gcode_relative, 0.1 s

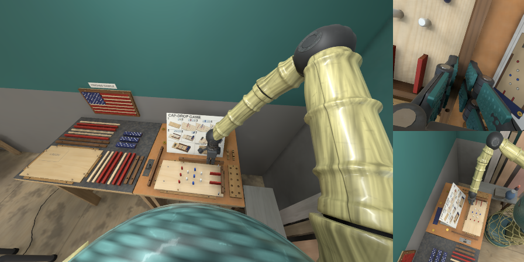R 596 -4 934, 0 0 -100, 100 5 0, 13. Base. Camera 130 13 1685, 69 11 -72, 16 -99 0

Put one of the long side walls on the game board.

G91 G1 X0.0 Y0.0 Z-3.4 A0.0 B0.0 C0.0 S0.3
